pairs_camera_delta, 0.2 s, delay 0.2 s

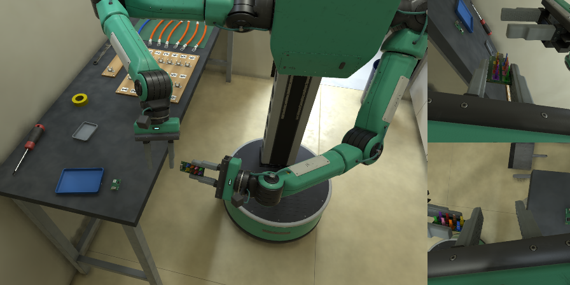R -142 56 847, 3 94 34, -100 4 -2, 46. L -52 75 882, -95 -23 21, 17 -95 -27, 29. Camera 1679, 0 -65 -76

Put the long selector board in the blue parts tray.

R: position x=+11 y=-17 z=+5 rotation rx=+1.7 ry=-21.7 rz=-23.6 | L: position x=-1 y=+1 z=+0 rotation rx=-28.0 ry=-7.2 rz=+6.0 grip=-29
